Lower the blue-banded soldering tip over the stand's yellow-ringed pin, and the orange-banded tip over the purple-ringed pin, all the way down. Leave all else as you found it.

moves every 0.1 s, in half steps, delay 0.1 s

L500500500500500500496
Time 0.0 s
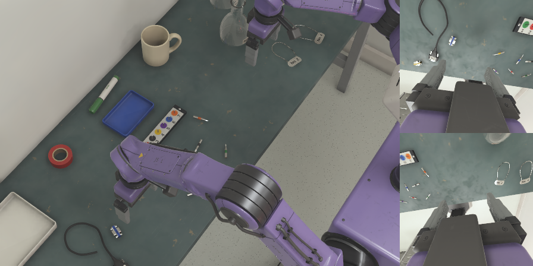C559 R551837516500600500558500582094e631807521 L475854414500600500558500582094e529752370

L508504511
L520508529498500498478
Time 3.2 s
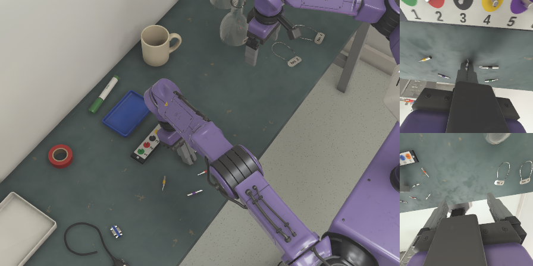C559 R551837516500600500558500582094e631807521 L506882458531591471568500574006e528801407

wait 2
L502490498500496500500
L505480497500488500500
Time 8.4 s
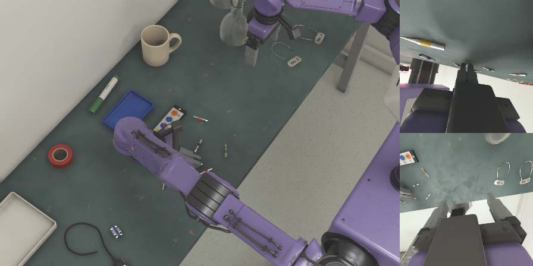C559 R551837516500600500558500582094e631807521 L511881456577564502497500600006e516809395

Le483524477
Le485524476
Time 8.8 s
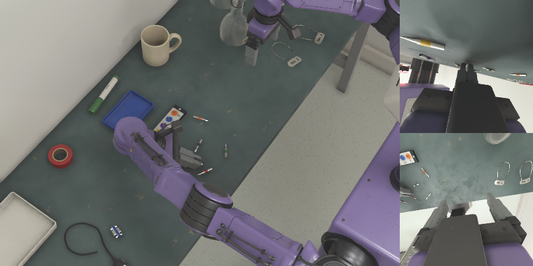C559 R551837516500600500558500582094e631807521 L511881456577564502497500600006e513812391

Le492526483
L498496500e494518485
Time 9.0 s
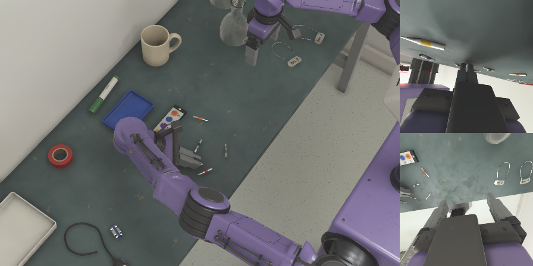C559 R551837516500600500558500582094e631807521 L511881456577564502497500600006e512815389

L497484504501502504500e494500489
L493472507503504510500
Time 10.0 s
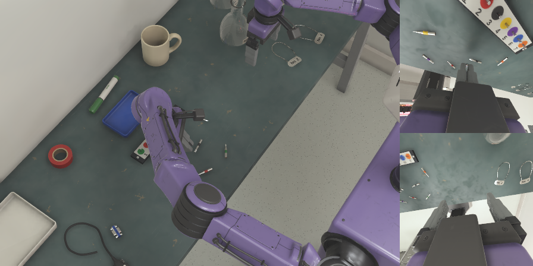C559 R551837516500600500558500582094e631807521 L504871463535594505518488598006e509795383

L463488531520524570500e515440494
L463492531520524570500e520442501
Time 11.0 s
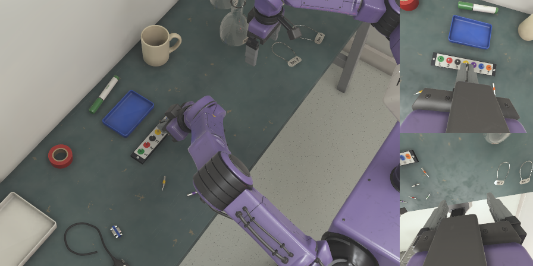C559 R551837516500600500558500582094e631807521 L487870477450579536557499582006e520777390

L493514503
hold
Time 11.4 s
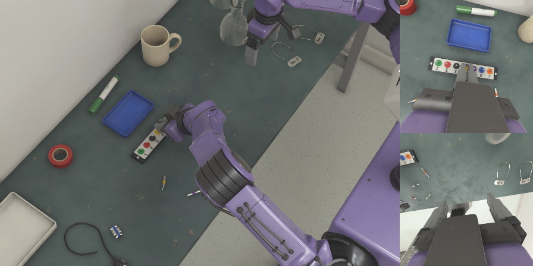C559 R551837516500600500558500582094e631807521 L485873478448577537558500582006e521779392

hold
hold
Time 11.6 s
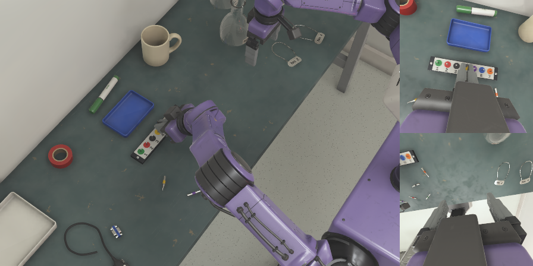C559 R551837516500600500558500582094e631807521 L485873478448577537558500582006e521779392

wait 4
L500502498
hold
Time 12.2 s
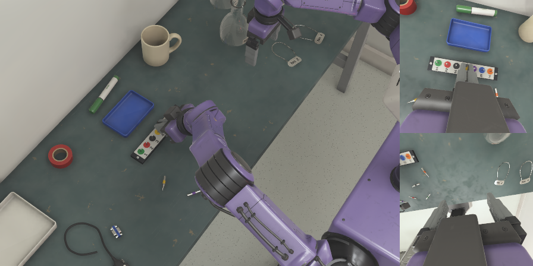C559 R551837516500600500558500582094e631807521 L485873479448577537558500582006e521779392

L500504498
L500504500
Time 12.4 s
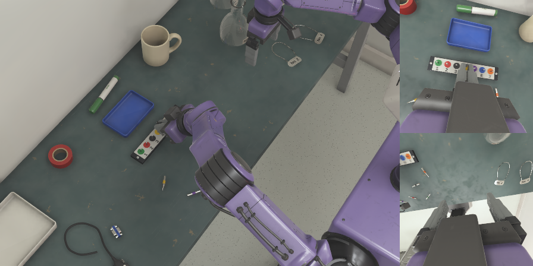C559 R551837516500600500558500582094e631807521 L485873478448577537558500582006e521779392

L500506500
L500506500
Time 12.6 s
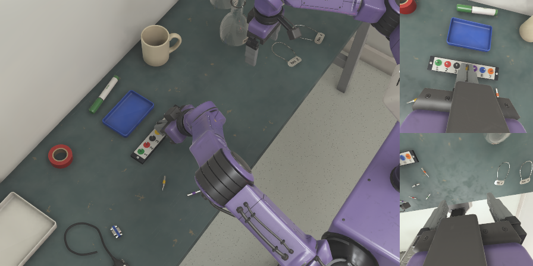C559 R551837516500600500558500582094e631807521 L485874478448577537558500582006e520779392

L500506500
L500508500
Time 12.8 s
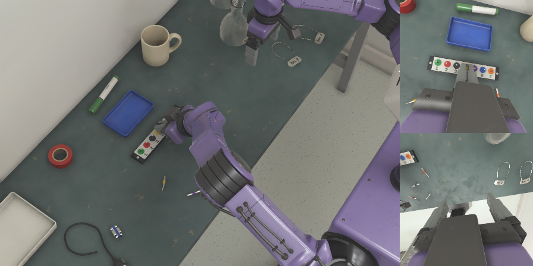C559 R551837516500600500558500582094e631807521 L485874478448577537558500582006e520780393

L500510500
L500512500
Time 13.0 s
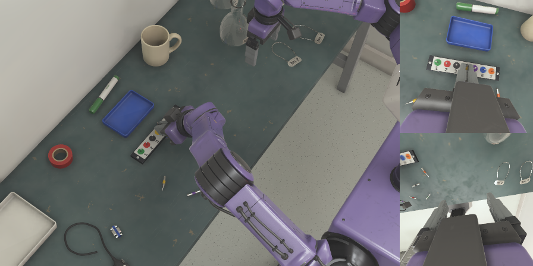C559 R551837516500600500558500582094e631807521 L485875478448577537558500582006e520780393

L500514500
L500514500
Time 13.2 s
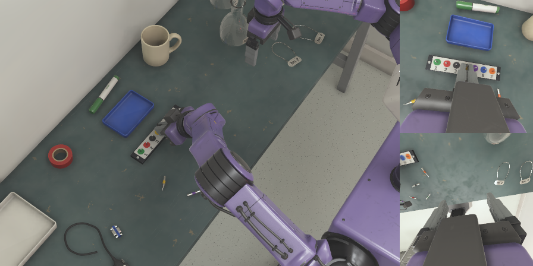C559 R551837516500600500558500582094e631807521 L485876478448577537558500582006e520780393

L500512498
hold
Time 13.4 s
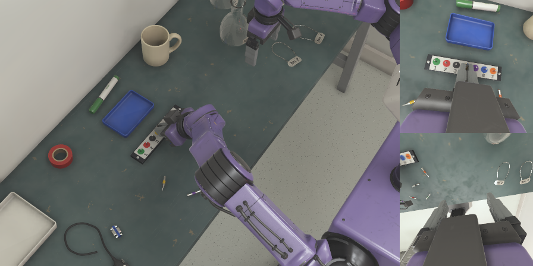C559 R551837516500600500558500582094e631807521 L485877478448577537558500582006e521781394

hold
L500502500
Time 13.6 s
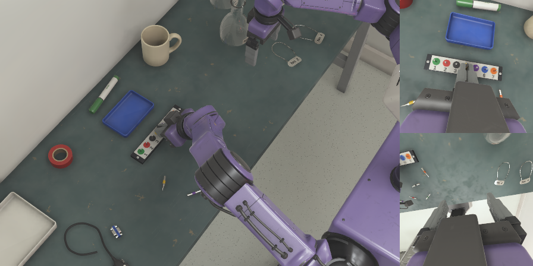C559 R551837516500600500558500582094e631807521 L485878478448577537558500582006e520781394

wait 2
R500500500
L500502500500500500510
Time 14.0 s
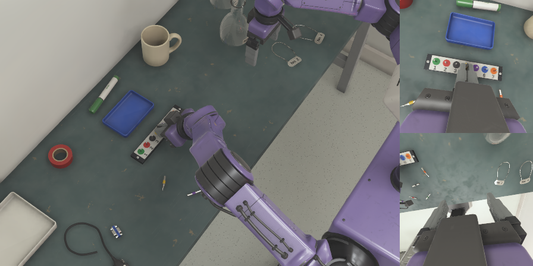C559 R551837516500600500558500582094e631807521 L485878478447576537558500582006e521782394

L500502500500500500508
hold
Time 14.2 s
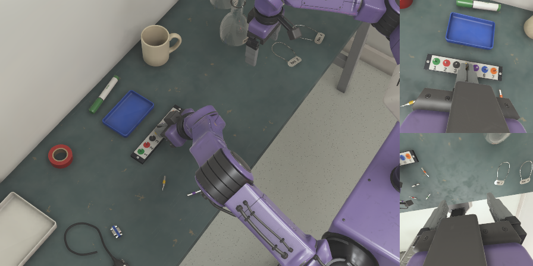C559 R551837516500600500558500582094e631807521 L485878478447577537558500582016e521782394

hold
L502494498
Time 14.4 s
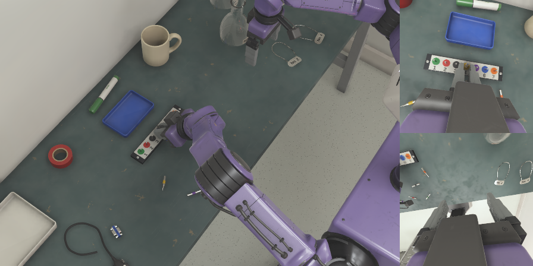C559 R551838516500600500558500582094e631807521 L485878478447577537558500582014e521782394

L509484495
L519468493498502502500
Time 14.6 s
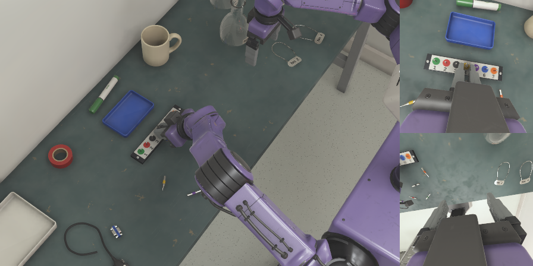C559 R551837516500600500558500582094e631807521 L486878478447576537558500582014e521782394

L532454488491510505500
L540446490481520507500e512456484
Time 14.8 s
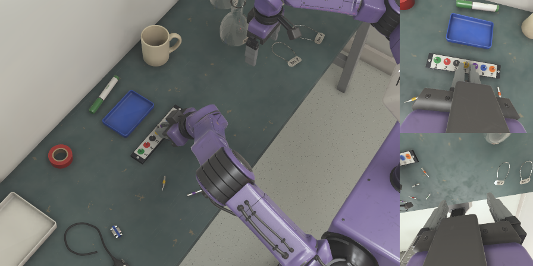C559 R551838516500600500558500582094e631807521 L488874477447576537559502581014e522777393

L540452492470534514500e512466488
L535464497459544518500e513478496
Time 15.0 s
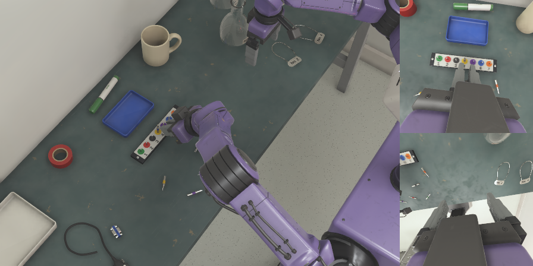C559 R551837516500600500558500582094e631807521 L492869476448577536566510575014e523774391

L526476500452550521500e513488506
L524484503452552523500e511496510
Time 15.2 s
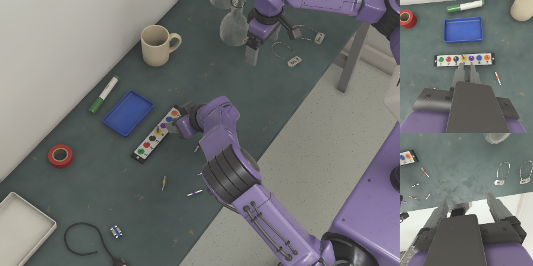C559 R551837516500600500558500582094e631807521 L494867476448579533575524562014e524772391

L520488505452552523500
L519490507452552523503
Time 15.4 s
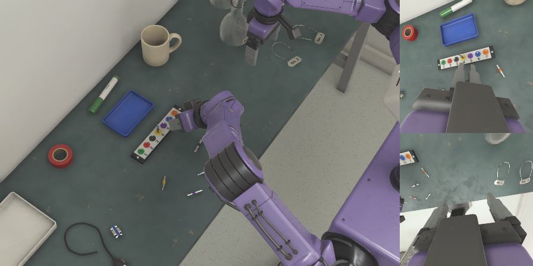C559 R551837516500600500558500582094e631807521 L496866476447579531580534549014e525772392

L515492508452550523500
L515492508452552523500
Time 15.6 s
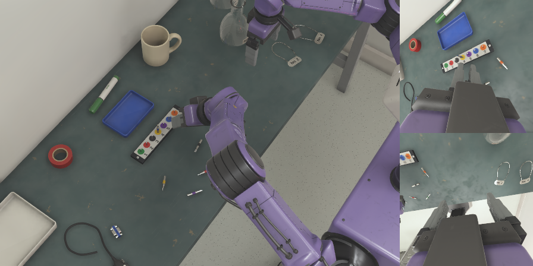C559 R551837516500600500558500582094e631807521 L497865477446580528583546530017e525772393

L515496510452552523500e508512517
L513496510452552523503e506514517
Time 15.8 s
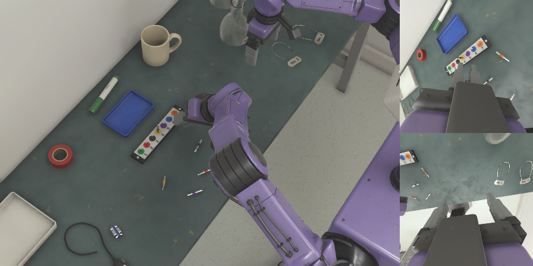C559 R551837516500600500558500582094e631807521 L499864478444579524582557504017e527773395

L514498512452552523500e509516520
L512498514452552523500e513514522
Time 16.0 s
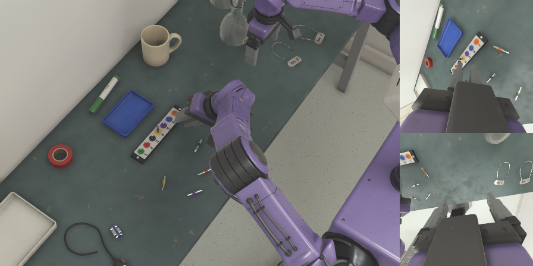C559 R551837516500600500558500582094e631807521 L500864479442579522578561488020e527774396

L512500514452552523500e513516522
L514500516452550523503e513516520
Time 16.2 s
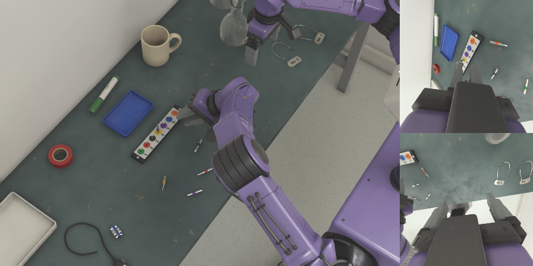C559 R551837516500600500558500582094e631807521 L501864480440577520570563467020e528775398

L514500516452550523500
L514502518452552521500
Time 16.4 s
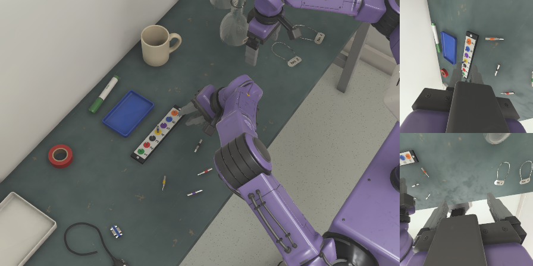C559 R551837516500600500558500582094e631807521 L503864482437575518556560443023e530777401

L514506518452552521500
L513508520454552524500
